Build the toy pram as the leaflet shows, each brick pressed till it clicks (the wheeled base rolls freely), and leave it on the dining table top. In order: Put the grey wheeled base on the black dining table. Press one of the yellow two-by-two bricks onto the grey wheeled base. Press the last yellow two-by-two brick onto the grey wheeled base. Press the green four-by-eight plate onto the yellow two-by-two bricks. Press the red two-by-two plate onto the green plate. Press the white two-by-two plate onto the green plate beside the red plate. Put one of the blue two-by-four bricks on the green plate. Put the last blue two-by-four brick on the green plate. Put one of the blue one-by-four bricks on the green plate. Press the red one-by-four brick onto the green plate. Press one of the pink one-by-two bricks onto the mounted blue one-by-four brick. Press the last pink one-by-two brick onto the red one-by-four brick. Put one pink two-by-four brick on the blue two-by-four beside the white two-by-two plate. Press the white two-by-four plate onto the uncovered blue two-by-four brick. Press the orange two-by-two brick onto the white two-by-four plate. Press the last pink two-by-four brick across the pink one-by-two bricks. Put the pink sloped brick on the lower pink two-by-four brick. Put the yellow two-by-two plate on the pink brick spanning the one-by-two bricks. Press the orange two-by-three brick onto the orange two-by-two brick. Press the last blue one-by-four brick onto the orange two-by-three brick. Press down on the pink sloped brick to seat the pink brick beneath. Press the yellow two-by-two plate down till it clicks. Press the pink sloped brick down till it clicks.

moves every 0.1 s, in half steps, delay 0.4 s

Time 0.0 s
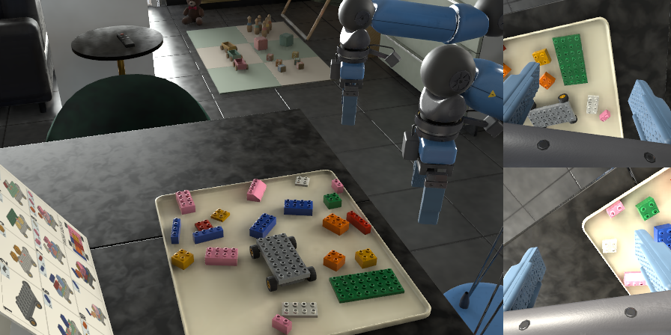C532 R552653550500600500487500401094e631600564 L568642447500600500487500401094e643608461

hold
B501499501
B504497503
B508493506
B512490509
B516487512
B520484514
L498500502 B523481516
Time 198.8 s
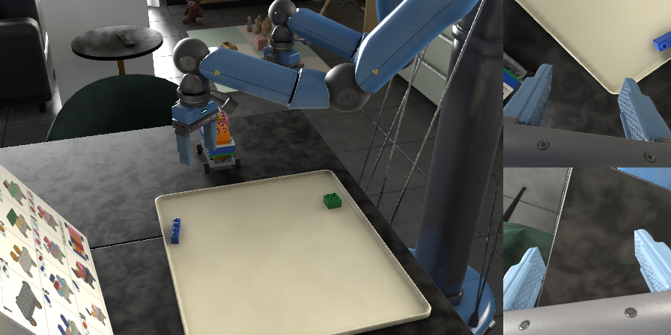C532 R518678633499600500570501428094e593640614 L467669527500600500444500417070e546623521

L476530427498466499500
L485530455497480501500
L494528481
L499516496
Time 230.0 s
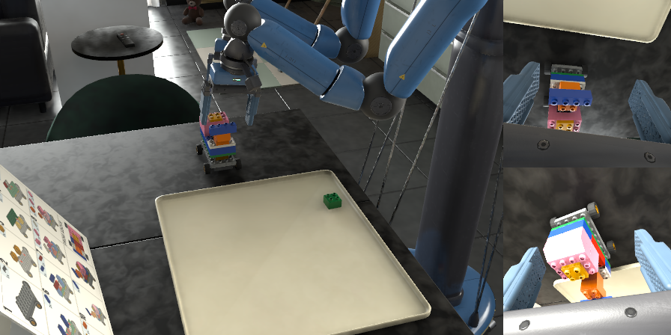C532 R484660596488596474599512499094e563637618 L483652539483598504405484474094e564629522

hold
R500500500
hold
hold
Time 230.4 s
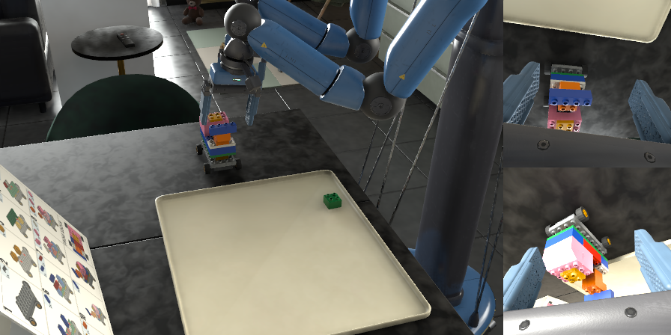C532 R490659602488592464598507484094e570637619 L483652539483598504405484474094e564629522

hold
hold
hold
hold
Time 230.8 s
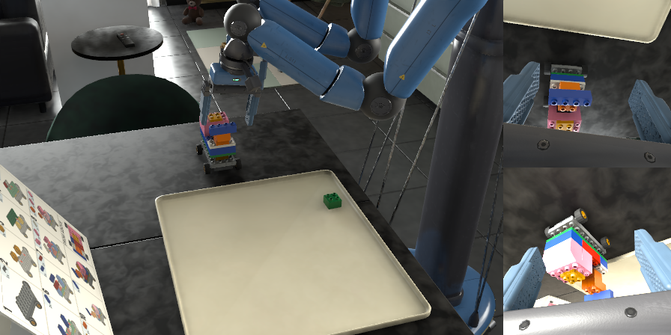C532 R490660603488592464598507484094e571637619 L483652539483598504405484474094e564629522

hold
hold
hold
hold
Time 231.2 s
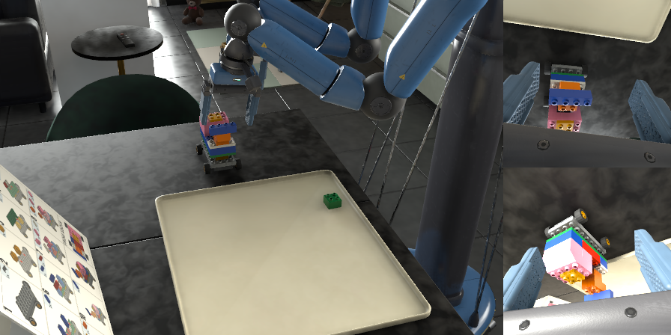C532 R490660603488592464598507484094e571637619 L483652539483598504405484474094e564629522

hold
hold
hold
hold
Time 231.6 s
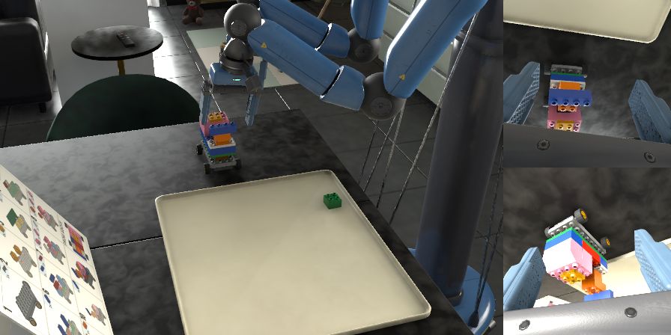C532 R490660603488592464598507484094e571637619 L483652539483598504405484474094e564629522

done
